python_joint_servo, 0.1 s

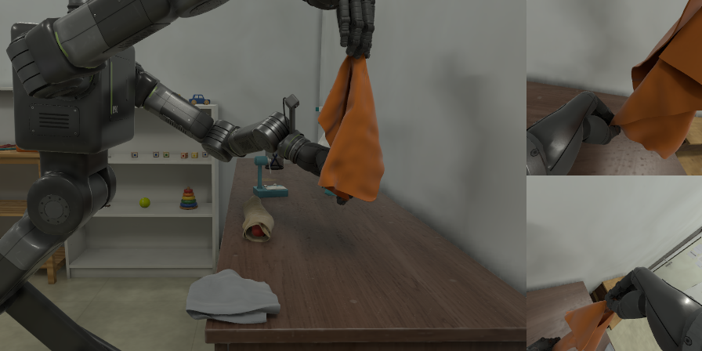R joints 116 29 -89 86 56 -115 93, 568 -230 1187, 16 -20 -97, 59 -76 25, 0, tips 16 43 124, 25 51 126, 4 48 125, -13 47 121, -28 49 109. L joints 59 3 -68 82 16 -48 108, 563 -198 930, 14 -81 -57, -99 -17 0, 0, tips 13 -42 124, 18 -52 126, 3 -49 125, -13 -47 122, -27 -49 110. Torso joints 279. Base. Camera 374 -993 1108, 4 98 -18, 100 -3 1
right.servo_j([2.024, 0.501, -1.550, 1.501, 0.976, -2.012, 1.619])
right.gripper.move(0.000)
right.move_thumb(0.016, 0.043, 0.124)
right.move_index(0.025, 0.051, 0.126)
right.move_middle(0.004, 0.048, 0.125)
right.move_ring(-0.013, 0.047, 0.121)
right.move_little(-0.028, 0.049, 0.109)
left.servo_j([1.030, 0.051, -1.181, 1.423, 0.276, -0.845, 1.887])
left.gripper.move(0.000)
left.move_thumb(0.013, -0.042, 0.124)
left.move_index(0.018, -0.052, 0.126)
left.move_middle(0.003, -0.049, 0.125)
left.move_ring(-0.013, -0.047, 0.122)
left.move_little(-0.027, -0.049, 0.110)
torso.move(0.279)
base.move(0.000, 0.000, 0.000)

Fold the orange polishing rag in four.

right.move_thumb(0.017, 0.062, 0.116)
right.move_index(0.020, 0.037, 0.120)
right.move_middle(0.005, 0.043, 0.122)
right.move_ring(-0.013, 0.047, 0.122)
left.move_thumb(0.018, -0.062, 0.115)
left.move_index(0.019, -0.037, 0.120)
left.move_middle(0.004, -0.044, 0.123)
left.move_little(-0.027, -0.050, 0.110)
